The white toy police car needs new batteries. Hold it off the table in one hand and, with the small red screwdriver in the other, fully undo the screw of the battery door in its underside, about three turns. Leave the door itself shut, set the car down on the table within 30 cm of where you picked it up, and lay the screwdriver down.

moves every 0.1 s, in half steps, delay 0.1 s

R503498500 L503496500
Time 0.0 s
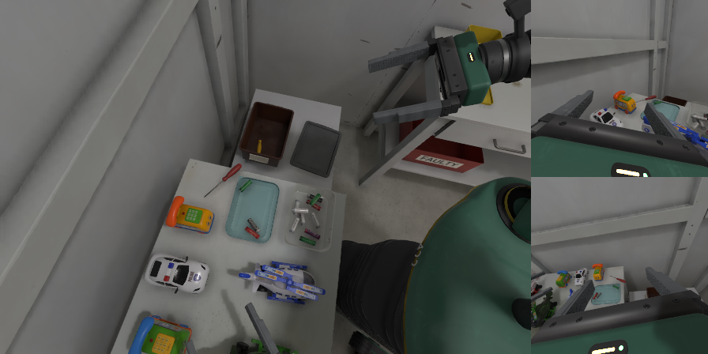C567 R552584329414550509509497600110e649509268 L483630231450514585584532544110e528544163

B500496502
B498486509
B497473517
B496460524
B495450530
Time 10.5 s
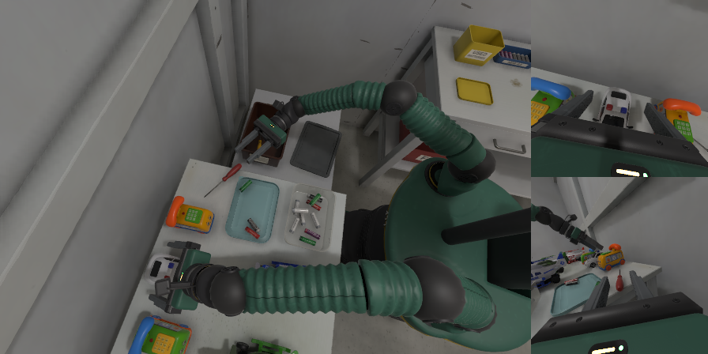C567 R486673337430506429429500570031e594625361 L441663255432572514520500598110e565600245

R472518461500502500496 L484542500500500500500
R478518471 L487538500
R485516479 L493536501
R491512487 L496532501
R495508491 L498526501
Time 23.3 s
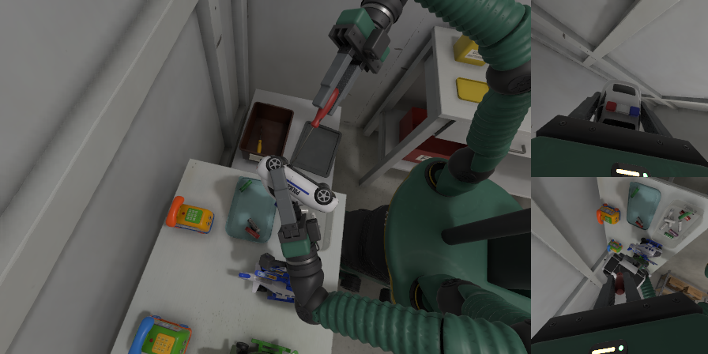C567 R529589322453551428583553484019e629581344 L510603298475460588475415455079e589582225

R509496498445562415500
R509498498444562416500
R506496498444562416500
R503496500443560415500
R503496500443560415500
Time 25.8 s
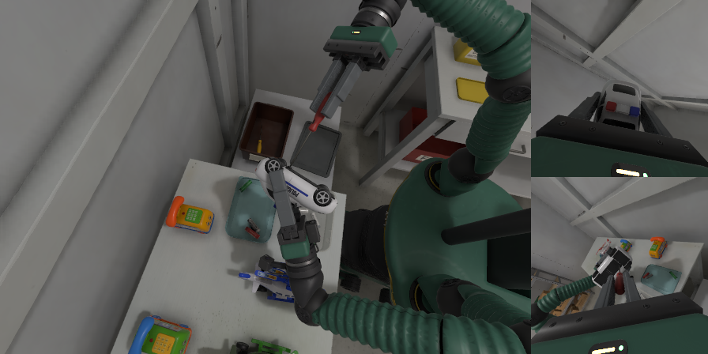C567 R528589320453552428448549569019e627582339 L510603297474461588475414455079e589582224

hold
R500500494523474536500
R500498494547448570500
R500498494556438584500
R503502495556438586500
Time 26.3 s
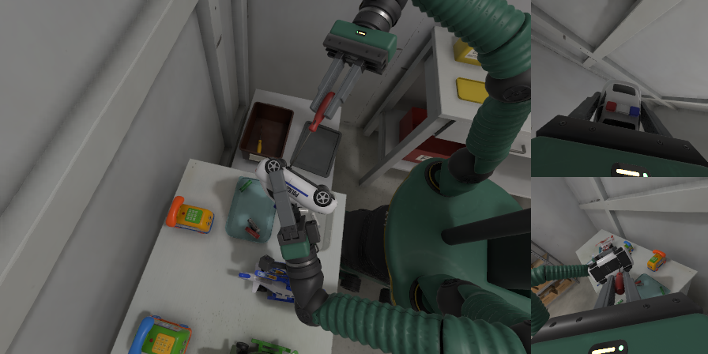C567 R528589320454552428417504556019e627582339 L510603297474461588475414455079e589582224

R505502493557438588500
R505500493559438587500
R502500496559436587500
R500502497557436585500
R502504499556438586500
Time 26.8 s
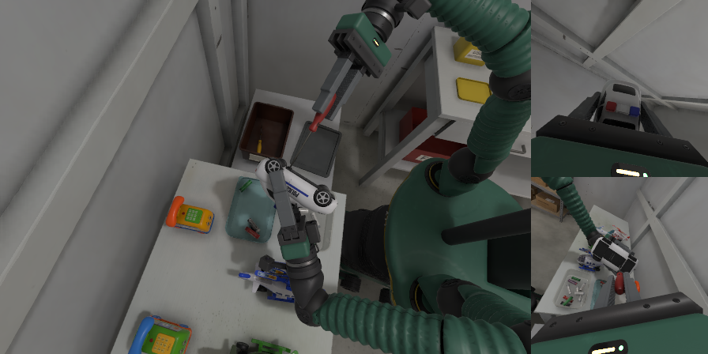C567 R529589319454552428435425488019e628581340 L510603298474461588475414455079e589582224

R502504496556438586500
R502502496559438587500
R500502497559438587500
R500504497557438588500
R497502500556436586500
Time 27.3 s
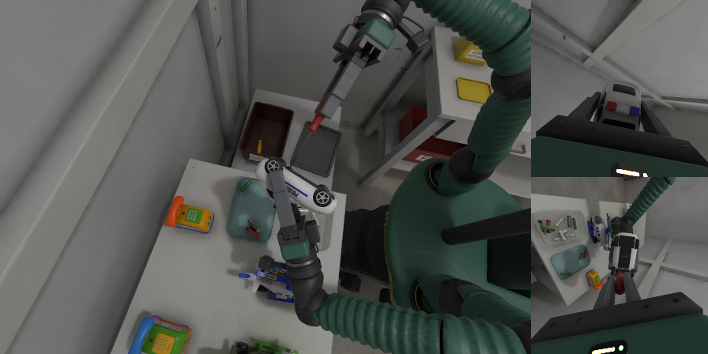C567 R529590319453552428525430433019e630581341 L510603297474461588475414455079e589582224

R500500497559438587500
R499502498557438588500
R499500496557438588500
R497498497557438585500
R495498497557438585500
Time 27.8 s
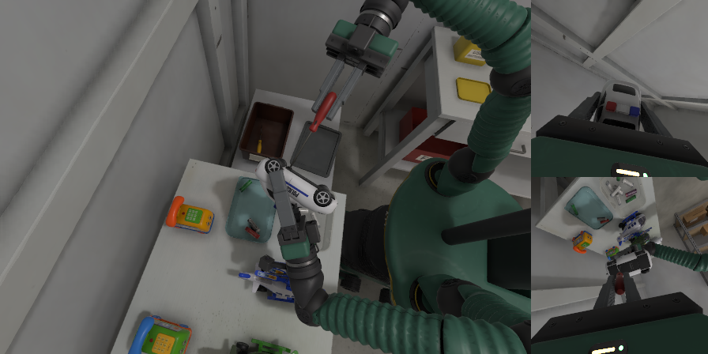C567 R529590320454552428587512452019e629581343 L510603297474461588475414455079e589582224

R496500498557436588500
R497498497557436588500e496500498
R500498497552442582500
R504494499534464552500
R508492506513486521500
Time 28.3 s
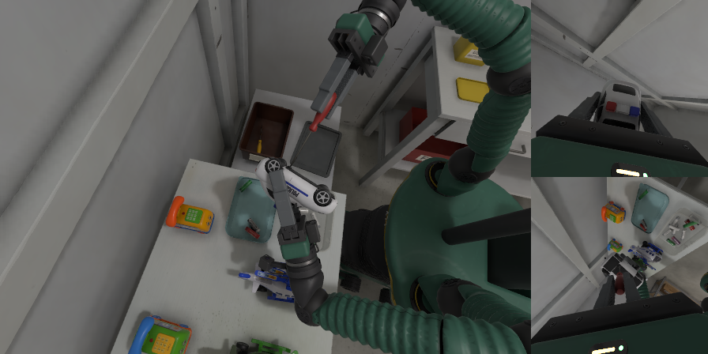C567 R528590320454552428563576515019e629581343 L510603298475461588475414455079e588582224

R508490509
R507492508496504495500
R505494503477526464500
R506498500455548433500
R504498499446558419500
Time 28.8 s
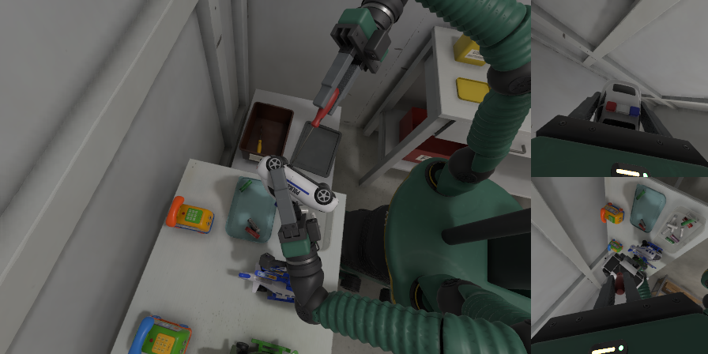C567 R529589322454552428580560491019e629581343 L510603298475460588475415455079e588582225

R504498499444560416500
R506498498444560416500
R509498498444562416500
R506494498445562415500
R504496499443562415500
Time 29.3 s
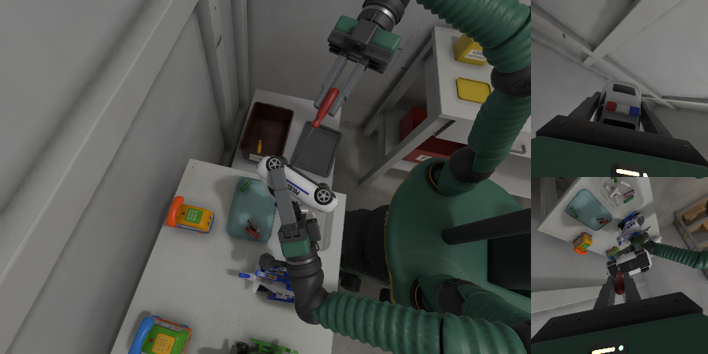C567 R530589321453552429570473434019e630581342 L511603298475460588475415455079e588582225

R502496499443560415500
R503494500444560416500
R504496499444562416500
R503496497443562415500
R503494497443562415500
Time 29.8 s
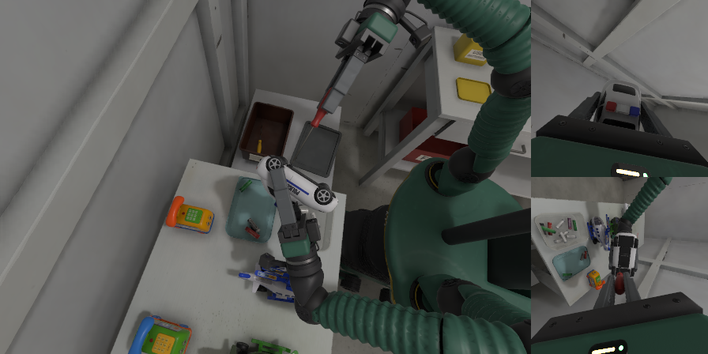C567 R530589321454552428483415450019e629581341 L511603298475460588475415455079e588582225

R502494499444562416500
R502494499444562416500
R502494499444562416500
R500496503443562415500
R500496503443562415500
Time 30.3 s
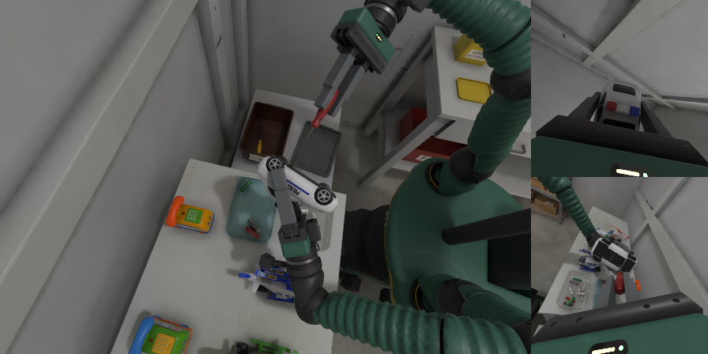C567 R530588321454552428415452521019e628581340 L511603298475460588475415455079e588582225

R501496502444562416500
R500496500444562416500
R501496502444562416500
R500498503448558421500
R500500500465536451500
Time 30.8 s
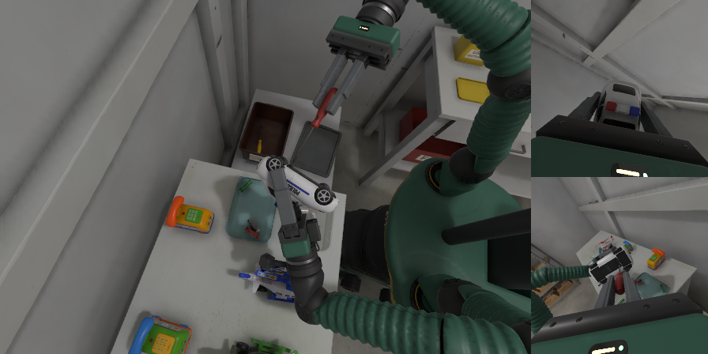C567 R529588321453552428440541569019e627581340 L510603298475460588475414455079e588582225

R499504496
R497504490499502498500
R497504487
R498502491500500500500
hold
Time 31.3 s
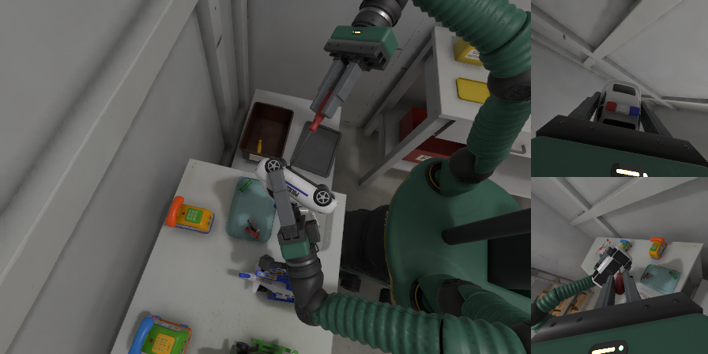C567 R528589320453552428448549570019e627581339 L510603297474461588475414455079e588582224

hold
hold
hold
R500500494523474536500
R500498494547448570500
R502498493556438584500
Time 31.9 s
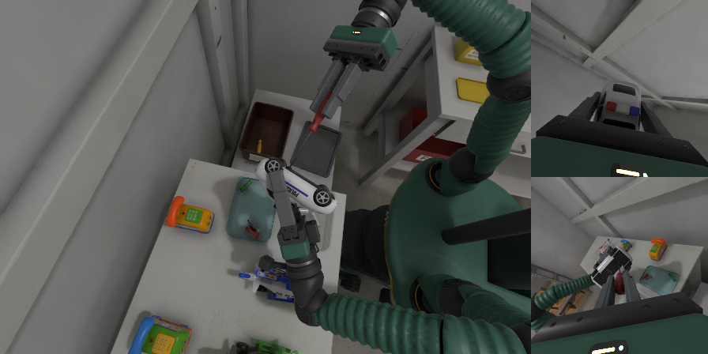C567 R528589320454552428432531566019e627581340 L510603297474461588475414455079e588582224

R503500495556438586500
R505500493557438588500
R505502493557438588500
R502500496557436585500
R500502497557436585500
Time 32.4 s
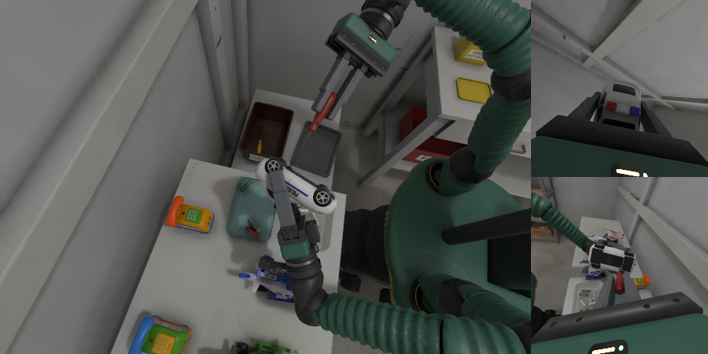C567 R529589319453552428419443512019e629581340 L510603297474461588475414455079e588582224

R500504497556436586500e497502497
R505504496557438588500
R502502496559438587500
R500502497557438585500
R499502498557438585500
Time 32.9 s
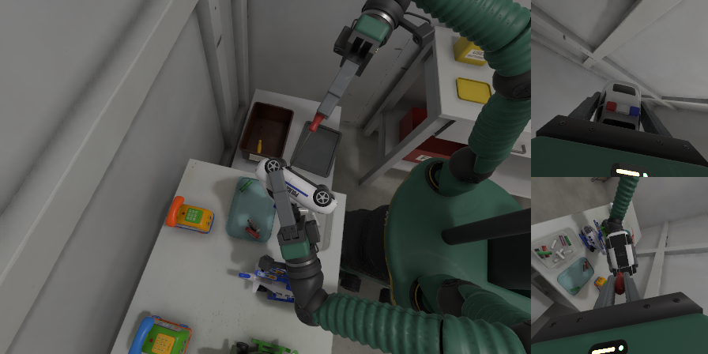C567 R529590319454552428496418443019e629581340 L510603297474461588475414455079e588582224

R500504497557438588500
R499502498557436588500
R497500497559436587500
R497500497559438587500
R497500497556438586500
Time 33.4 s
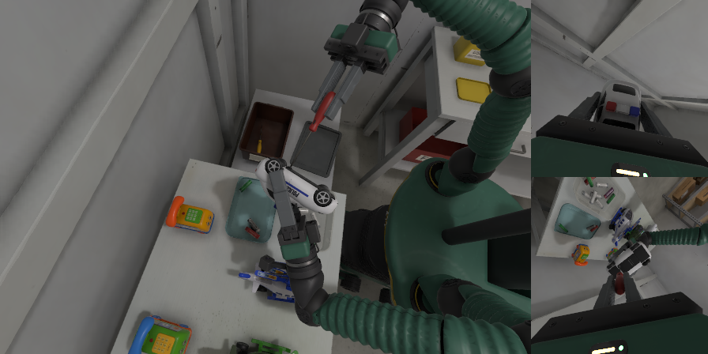C567 R529590320454552428578484439019e629581342 L510603298474461588475414455079e588582224

R497500497556438586500
R497500497557438588500
R497498497557438588500
R499496496554442581500
R504494502534464552500
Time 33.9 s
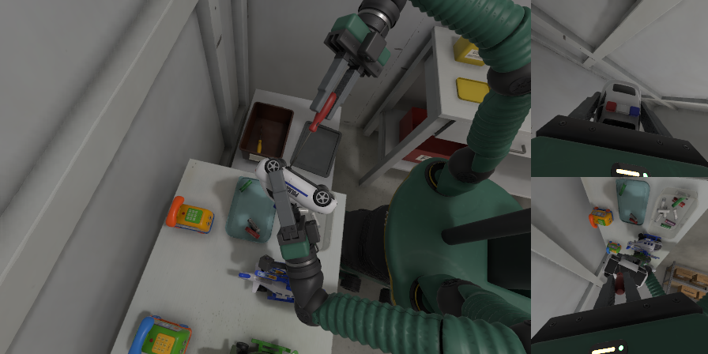C567 R528590320454552428574568502019e629581344 L510603298474461588475414455079e588582224

R507492508513486521500
R507490508
R507492508496504495500
R507496505476526466500
R506498500455548433500
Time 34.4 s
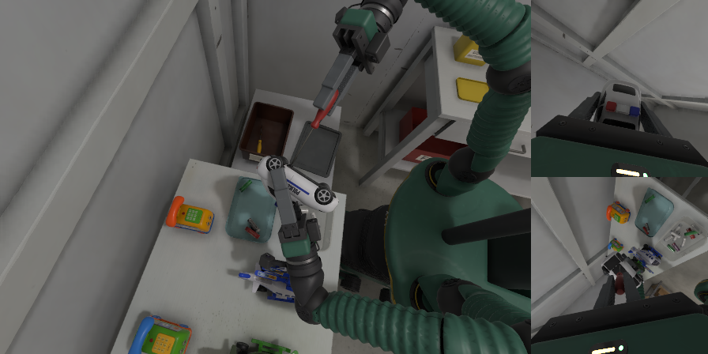C567 R529589322453552428566575511019e629581344 L510603298475460588475415455079e588582225

R506498498446558419500
R506500500444560416500
R506498500444560416500
R506496498444560416500
R506494495445562415500
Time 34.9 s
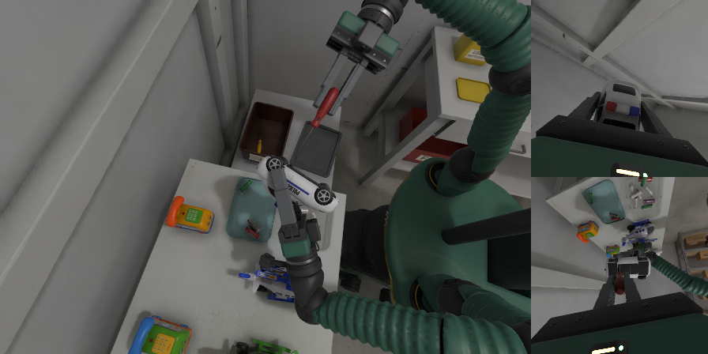C567 R530589322454552428584500446019e630581343 L510603298475460588475414455079e588582225

R505494496444562414500
R504496499443562415500
R503496500444562416500
R503494497444562416500
R503494497443562415500
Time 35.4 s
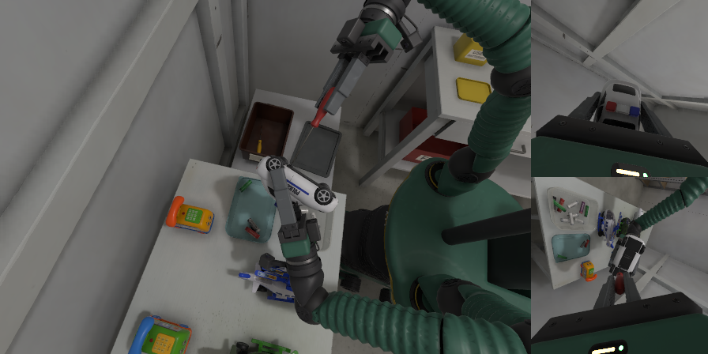C567 R530589321454552428512424436019e630581341 L510603298475460588475414455079e588582225

R502494499443562415500
R500496500444560416500
R500496500444562416500
R501494502444562416500
R503494500444562416500
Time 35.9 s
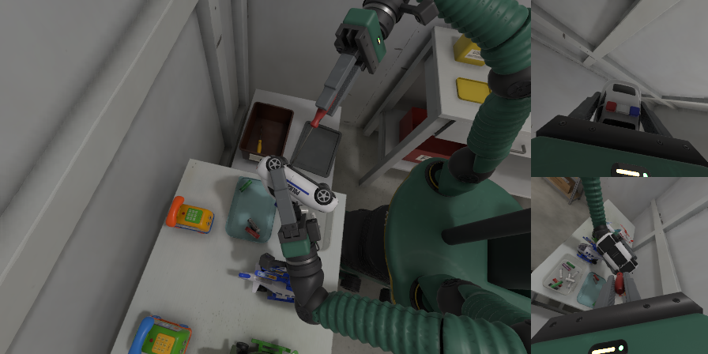C567 R530588321454552428427432498019e628581341 L510603298475460588475414455079e588582225

R502496499444562416500
R500496503444562416500
R500496503443562415500
R500498503443562415500
R501498502448558421500
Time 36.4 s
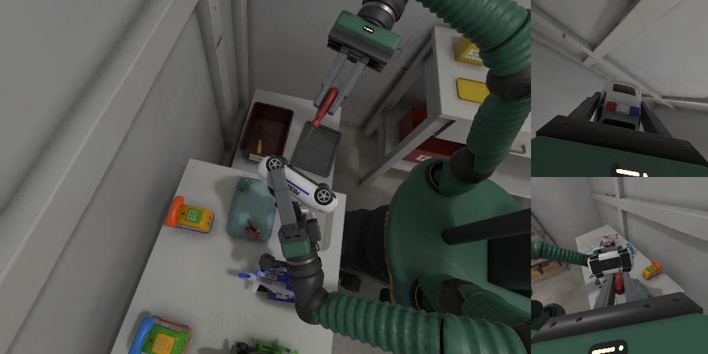C567 R529588321454552428423516561019e627581341 L510603298475460588475414455079e589582225

R500500497468536451500
R500502494488514484500
R498506491
R497504490500500500500
R498502491
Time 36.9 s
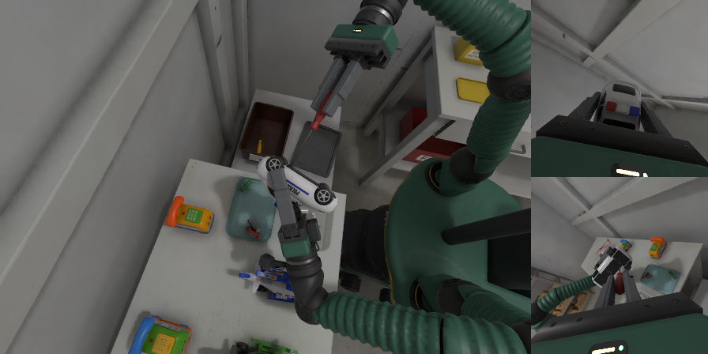C567 R528589320453552428447549569019e627581340 L510603298475461588475414455079e588582224

hold
hold
hold
R500500494523474536500e495502494
R500498494547448570500
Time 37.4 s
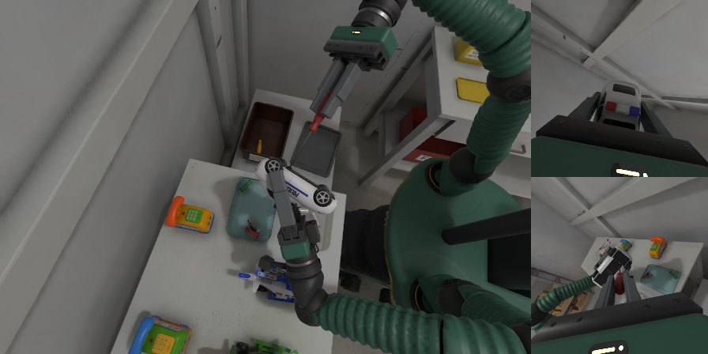C567 R528589320454552428438539568019e627581339 L510603298474461588475414455079e588582224

R500498494556438584500
R503500495556438586500
R505502493557438588500
R505502493557438588500
R502500496557436585500
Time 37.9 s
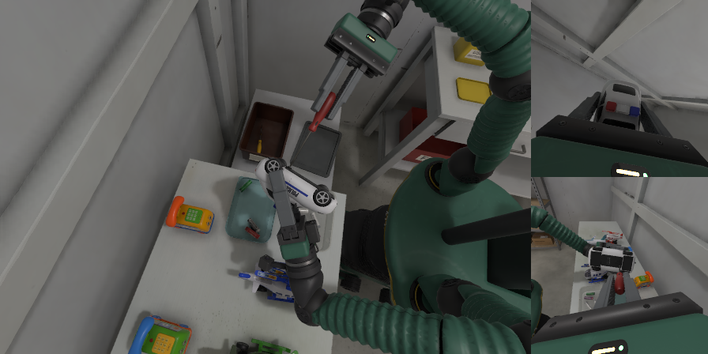C567 R529589319453552428416450519019e629581339 L510603297474461588475414455079e588582224

R500502497557436585500
R500504497556438586500
R505504496557438588500
R502502496559438587500
R500502497557438585500
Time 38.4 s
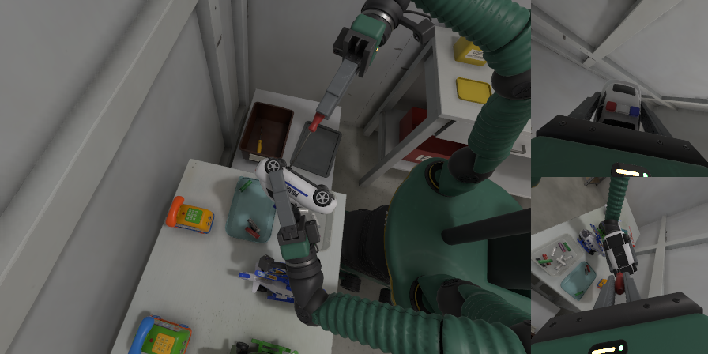C567 R529590319453552428486415448019e630580340 L510603297474461588475414455079e588582224

R499502498557438585500
R499504498557436588500
R499502498557436588500
R497500497559438587500
R497500497559438587500
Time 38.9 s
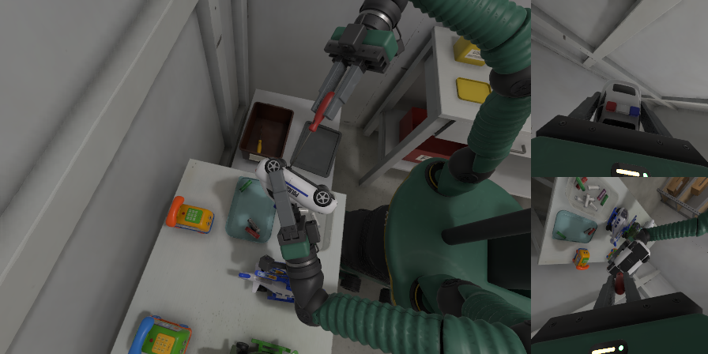C567 R529590320454552428572475436019e629581342 L510603298474461588475414455079e589582224

R497500497556438586500
R497500497556438586500
R497500497557438588500
R499498496557438588500
R499496496554442581500
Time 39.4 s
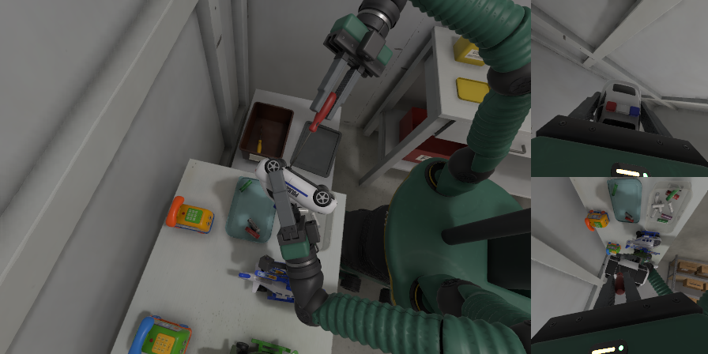C567 R528590320454552428578562494019e629581344 L510603297474461588475414455079e588582224

R503494503534462552500
R507492508
R508492509
R508492506497504497500
R505494503478524469500
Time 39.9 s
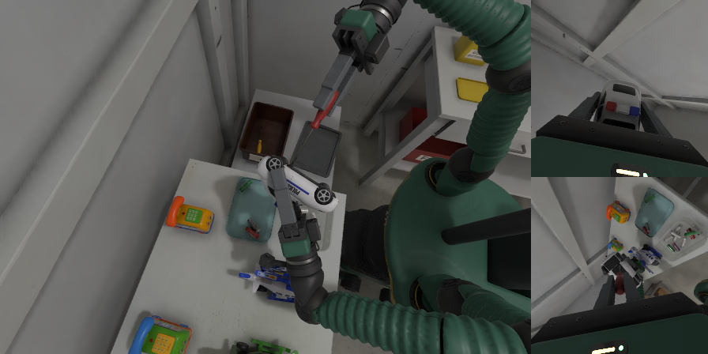C567 R529589322454552428562577515019e629581345 L511603298475460588475414455079e589582225

R506496500459546437500
R504498499450554424500
R504498499448556421500
R504498499448556421500
R507496499448558421500
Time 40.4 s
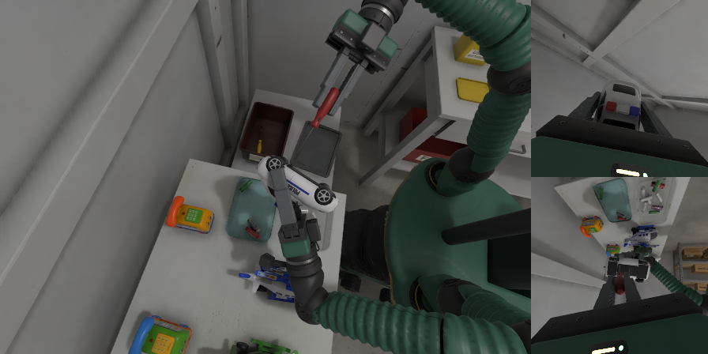C567 R530589322454552428588515455019e629581344 L510603298475460588475414455079e589582225

R506496498448558421500
R506496498448558421500
R504498499446556422500
R503496500446556422500
R504494499448558421500
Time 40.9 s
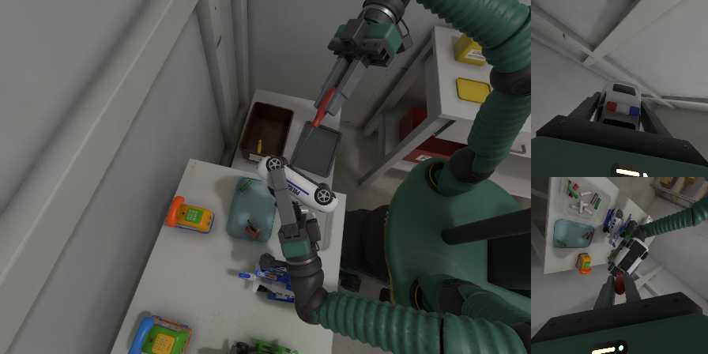C567 R530589321454552428534435432019e630581342 L510603298475460588475414455079e589582225

R503494497448558421500
R503494497448558421500
R502494499448558421500
R501496502446558422500e492502491
R502496499450554427500
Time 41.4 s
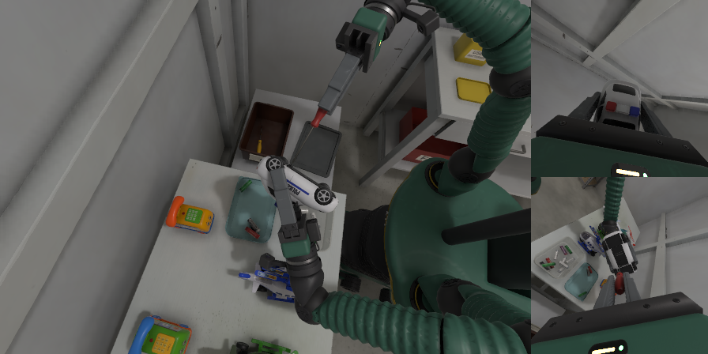C567 R530588321454552428447419476019e629581341 L510603298475460588475414455079e589582225

R499498496469532455500
R499500493490512485500
R498502491
R497504490500500500500
R496504493
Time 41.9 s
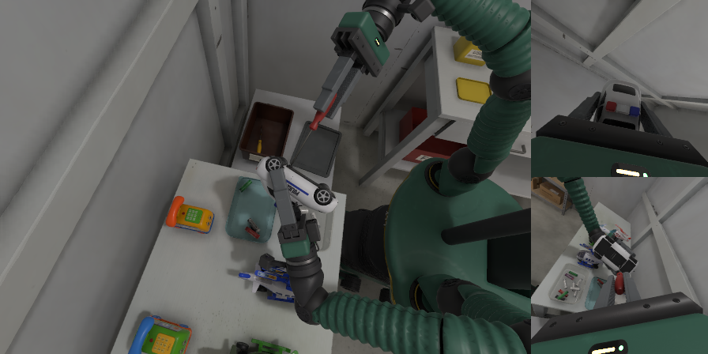C567 R529589319453552428429430496019e628581340 L510603298475461588475414455079e589582224

hold
hold
hold
R502502493523476536500
R499504493546450569500
R499504493555440582500
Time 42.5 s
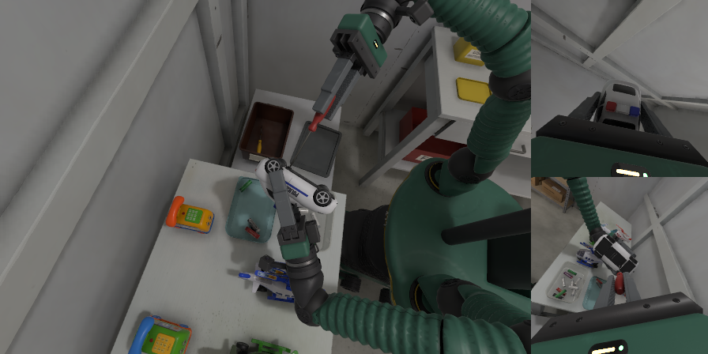C567 R529590319453552428443420480019e629581340 L510603297474461588475414455079e589582224

R498504494556438584500
R499504496557438585500
R500504497556438586500
R499504496556438586500
R499502496557438585500
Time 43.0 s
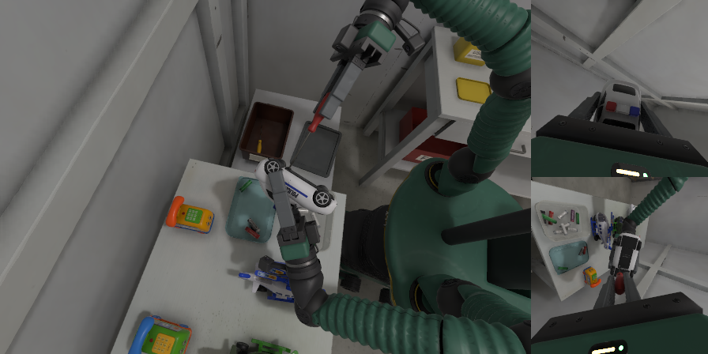C567 R529590319454551428533435432019e629581341 L510603297474461588476414455079e589582224

R498502494557438585500
R497502497552442579500
R503496503533462551500
R510490512513486521500
R521480524
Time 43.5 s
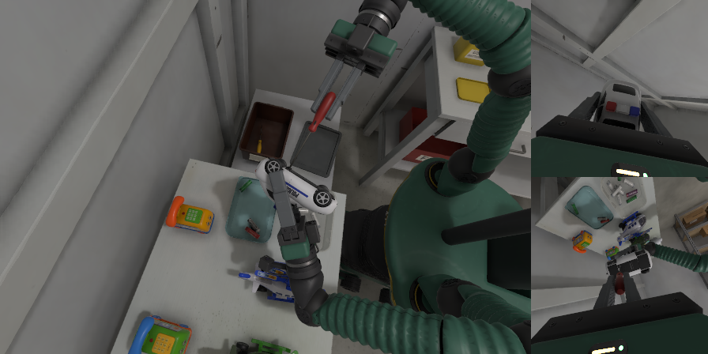C567 R529590320454552428584498445019e629581342 L510603298475460588475414455079e589582225

R527472535
R519480526
R508492509
hold
hold
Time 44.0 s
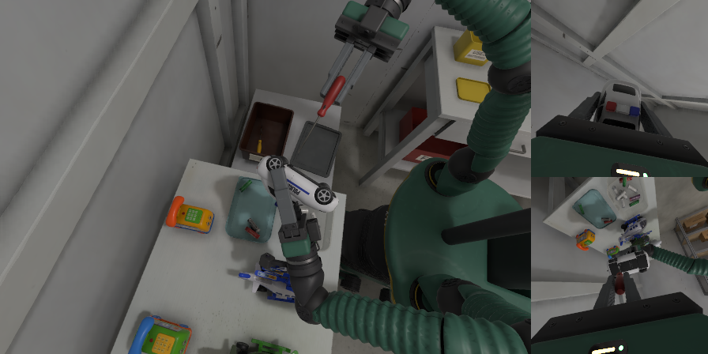C567 R532586326453552428584500445019e630581344 L510603298475460588475414455079e589582225

R496506501491508489500 L488506492490498506500
R487518506479518479500 L467518483478496511500
R478532508468526469500 L448532473466494516500
R469538510463532460500 L434542467457492521500
R465544512457538453500 L426546460451490523500
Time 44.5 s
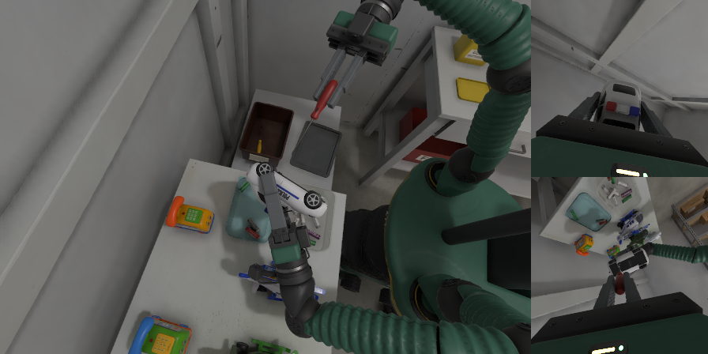C567 R529592327452548426573475436019e629582345 L502608294476475594485405471079e585585222

R462554511450542448500 L421548457450488525500
R461558510447542448500 L420548456448488526500
R457558508446540446500 L418548454447488527500
R456560504446538446500 L417548453447488527500
R454560502446536446500 L417548453448488526500
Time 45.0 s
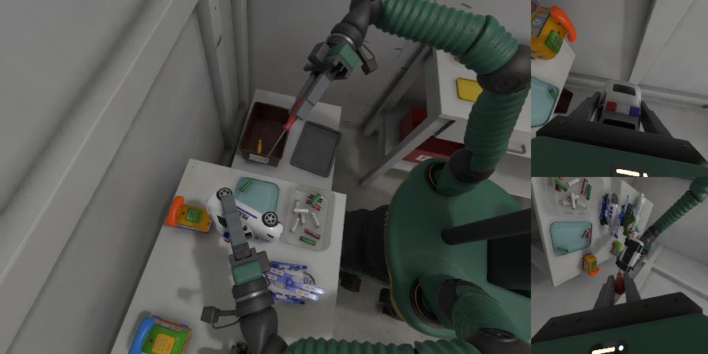C567 R517607329446538425521420444019e624585347 L480623282468515594509402519079e576590222

R453562504443534446500 L419548451448490526500
R452562502443532446500 L420546453448490526500
R453562498443532446500 L422546456453490525500
R453562501440530446500e457532508 L432546461457490521500
R453560501440528446500 L447548466465490517500
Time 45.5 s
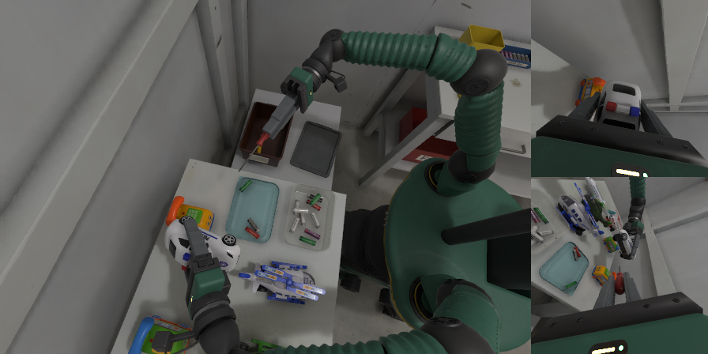C567 R503625329440528425463407494019e614592351 L458637269454546576526425561079e567598225

R453564501439526447500 L459550474471490512500
R452564502441524450500 L470554481477490507500
R452566502441522453500 L477554486481490503500
R450564501444520456500 L480556486484492503500
R453562501448518461500 L480554486484492503500
